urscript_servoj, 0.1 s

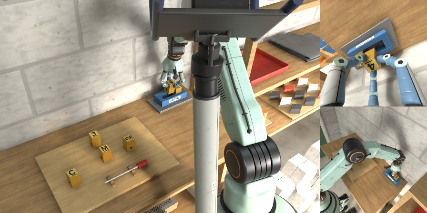R joints 16 31 82 7 49 -51, 565 -152 103, 14 0 -99, 84 53 12, 29, tips 0 -25 145, 14 8 144, -22 12 145. Torso joints 209. Base. Camera -377 557 904, 64 -45 -62, -56 -83 3
servoj([0.2750, 0.5488, 1.4276, 0.1162, 0.8582, -0.8937])
rq_move(204)
set_thumb([0.000, -0.025, 0.145])
set_index([0.014, 0.008, 0.144])
set_middle([-0.022, 0.012, 0.145])
set_torso([0.209])
set_base([0.000, 0.000, 0.0000])

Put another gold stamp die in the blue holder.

servoj([0.2701, 0.5497, 1.4437, 0.0958, 0.8368, -0.8953])
rq_move(231)
set_thumb([0.000, -0.003, 0.134])
set_index([0.002, 0.001, 0.137])
set_middle([0.000, -0.009, 0.129])
set_base([0.000, 0.000, -0.0001])
